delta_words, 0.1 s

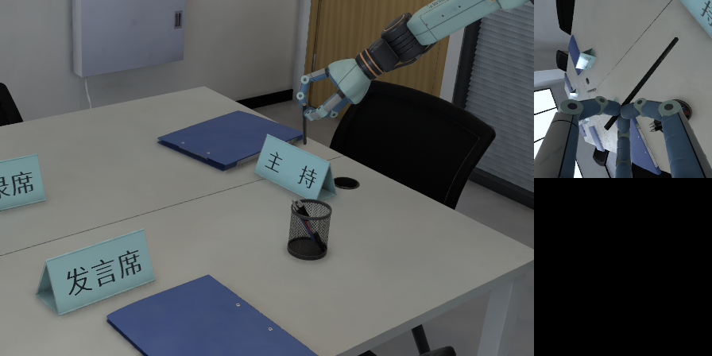R 125 633 1687, -72 69 2, 60 64 -48, 2, tips 0 -12 133, 5 2 130, -8 6 133. Camera 888, 3 42 91, 100 -8 0

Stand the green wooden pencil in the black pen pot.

R right 7 up 24 near 22 tipnear 13 cw 11 tipleft 7 close 2t500503498i500501501m503495497
